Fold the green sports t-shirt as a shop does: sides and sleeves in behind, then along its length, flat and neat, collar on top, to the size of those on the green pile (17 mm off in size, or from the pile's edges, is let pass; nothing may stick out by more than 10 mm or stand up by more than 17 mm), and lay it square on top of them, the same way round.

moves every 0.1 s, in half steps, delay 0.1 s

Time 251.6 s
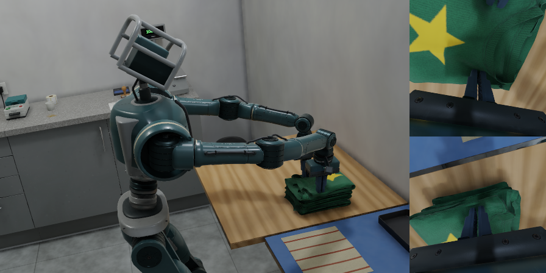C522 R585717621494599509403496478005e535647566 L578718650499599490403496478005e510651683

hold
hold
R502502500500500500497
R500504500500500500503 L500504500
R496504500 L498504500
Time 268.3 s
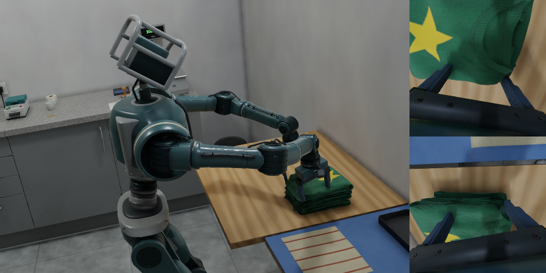C522 R580717618513599511410516461100e535643550 L572717651517598496402516492100e505651700

R502506500496500506500 L502504500500500508500
R502506502496500506500 L502506502500500506500
R502506502496500506500 L502506500500500506500
R502506500498500504500 L502504500500500506500
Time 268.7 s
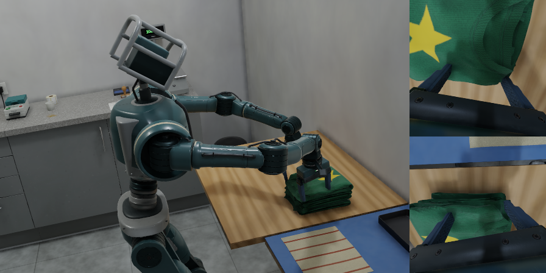C522 R580718618508599509409511460100e535644552 L572718651512599496401512493100e506651697

R502504500498500502500 L502504502
R502504500500500502500
L500502500500500500500
R500502500500500500500
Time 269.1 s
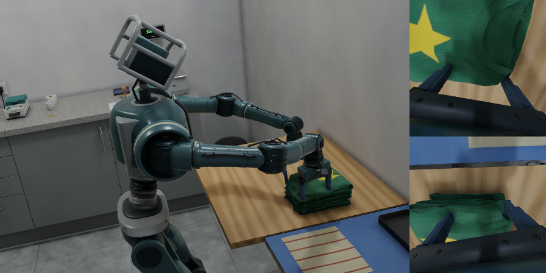C522 R580718618505600508409508460100e536645554 L572718651509600496401509493100e506651696

hold
hold
hold
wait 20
L502504500498500502500
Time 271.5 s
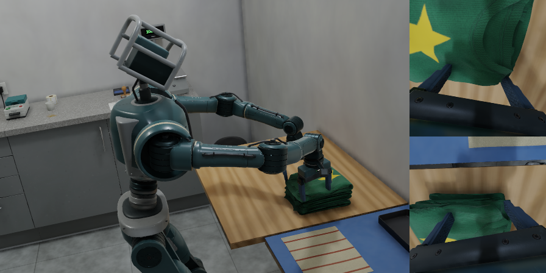C522 R580718618505600508409508460100e535645554 L572718651509600496401508493100e506651696

R500504500498500500492 L500504500498500504495
R496504498 L496504500
R492502496500500500490 L492504500500500500493
R488502495 L488502499
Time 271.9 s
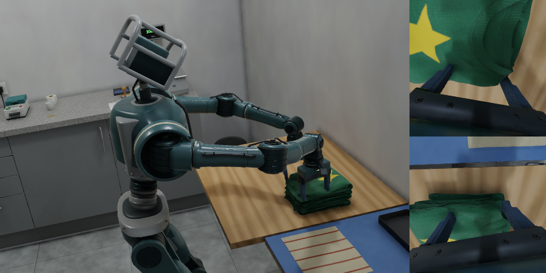C522 R579718618505600507409508460088e536645554 L572719651507600495401507493092e506651695

R488502495500500498500 L488502497
hold
R496502498 L498502500
L498502500500500500500
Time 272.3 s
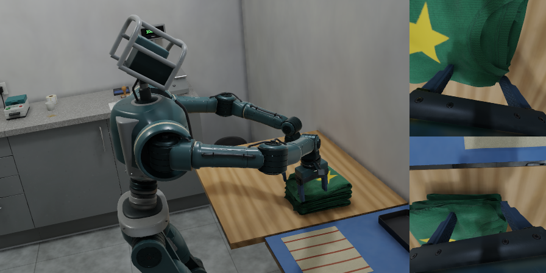C522 R578718617506600508409509460088e535644552 L570719650508600495401507493092e506652697

R498502500
hold
hold
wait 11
R500496500 L500494500
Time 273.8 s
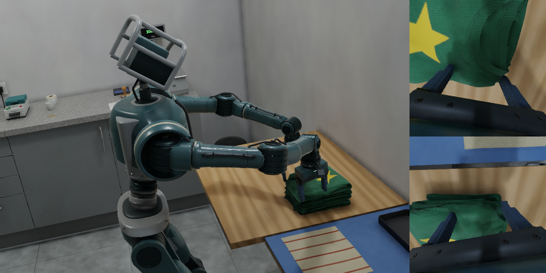C522 R578718617506600508409509460088e535644552 L570719650508600495401507493092e506652698

R500488500500500500497 L500486500500500500497
R500476500500500500509 L500476500500500500496
R500470500500500500506 L500470500
R500472500 L502472500
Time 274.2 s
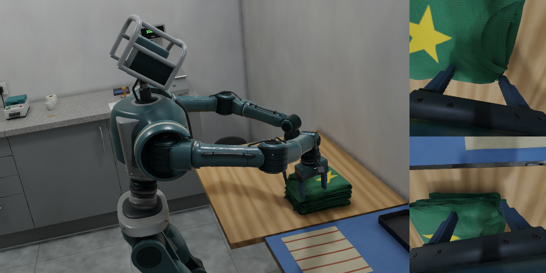C522 R577714617506600507409509460084e536642551 L570714650508600495401507493088e506649698

R500480500500500500495 L502480500500498500494
R502488502500502502500 L502488500
R504494502502504502488 L506492500500498502488
R508496504502504502500 L510494499498498502500
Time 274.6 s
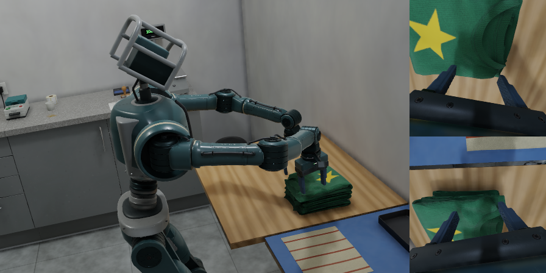C522 R578711617506600508408508461074e536640551 L570711650508600495401507492078e506648699

R512498505500506504482 L514496501496496502481
R515498509500508506500 L518498501496494502500
R517498509502510506479 L520498501498492504477
R519498509502510506500 L522496499498492504500
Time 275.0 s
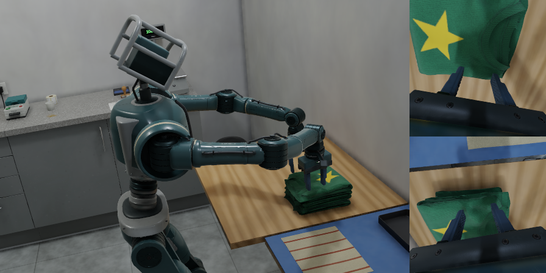C522 R581710619503600508406506465048e536641554 L574710651506600493401505488050e507648696

R521498509500510506479 L522496501496492504477
R519498511500510506500 L522498501496492504500
R519500509500510506483 L520500501496492504482
R516500507502508506500 L518498499498494504500
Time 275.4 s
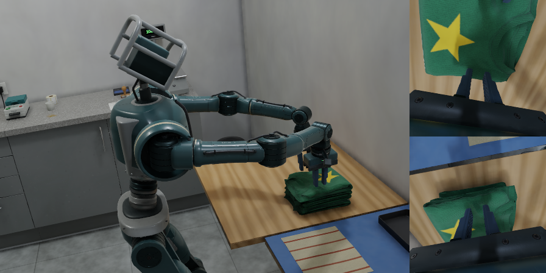C522 R585709621499600509404501473018e536642560 L578710651502600491402501482018e509648689

R514500507502506504495 L516498501498494502494
R510500505500506502500 L512500501498496502500
R506500504500504502500 L508502502
R504502502 L506504500500498500500
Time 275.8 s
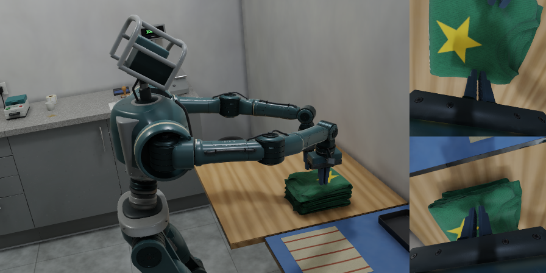C522 R588709622496599510403498478006e535643566 L581710651500599489402498478005e510648683

R502506500 L504506500
R502508500 L502508500
R502508500500500500504 L500508500
R500504500500500500504
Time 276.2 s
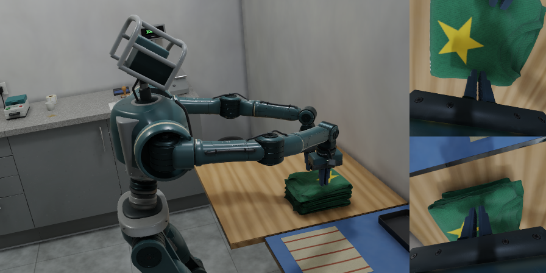C522 R588711622496599511403498478007e535644567 L582711651501599489403498478005e511648680

R500502500500500500497
hold
hold
hold
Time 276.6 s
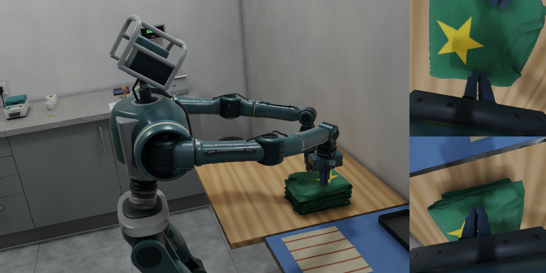C522 R588711622496599510403498478004e535644567 L582711651501599489403498477005e510648681

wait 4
L500498500
hold
hold
hold
R500502500 L500502500
R500504500 L500506500
R500508500 L500510500
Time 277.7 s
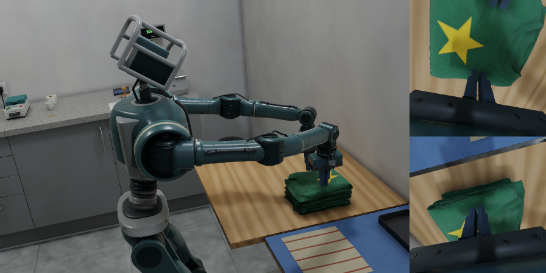C522 R588711622496599511403498478004e535645567 L582711651501599489403498477005e510648680

R500508500 L500510500
R500508500 L500510500
R500508500 L500508500
R498510500 L500508500
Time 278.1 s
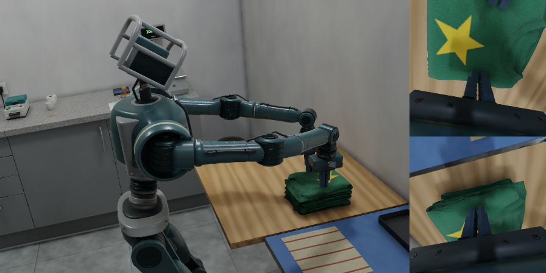C522 R588713622496599511403498478004e535645568 L582713651501599489403498477005e510649680

R498510500 L500508500
R500508500 L500510500
R502508500 L500510500
R500508502 L500508500
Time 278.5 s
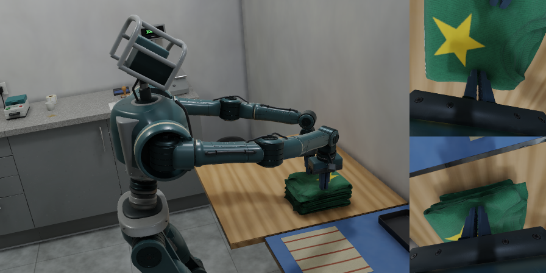C522 R588715622496599510403498478004e535647568 L582715651501599489403498477005e510650679

R500508500 L500508500500500500497
R500508500 L500508500
R500508500 L500510500
R500510500 L500510500500500500508
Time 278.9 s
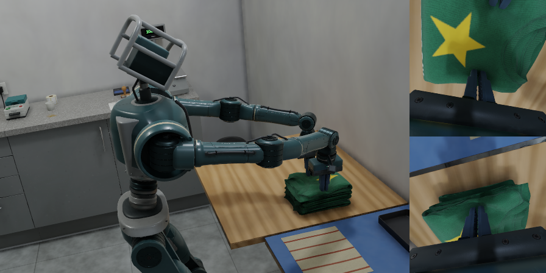C522 R588716622496599511403498478004e535647569 L582717651501599489403498478005e510651678

R500500500 L500500500
hold
hold
hold
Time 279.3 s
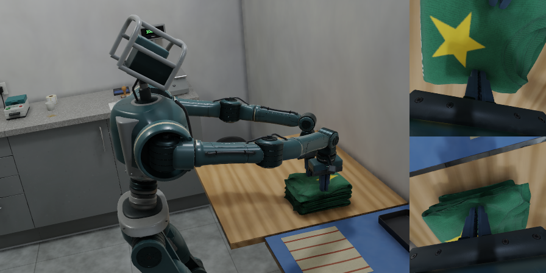C522 R588717622496599510403498478004e535647569 L582717651501599489403498478003e510651678

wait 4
L500502500
L500504500
R492502498 L494504498
R486502497 L488504497
R488502497 L490504499
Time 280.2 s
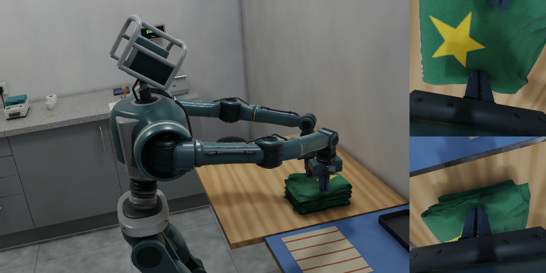C522 R587717622496599511403498478004e535647568 L581718651501599489403498477003e510652679

R494504498500500500504 L496504498500500500505
R496504498 L496504498
R494502498498500500507 L492504498500500502507
R492502498 L490504499
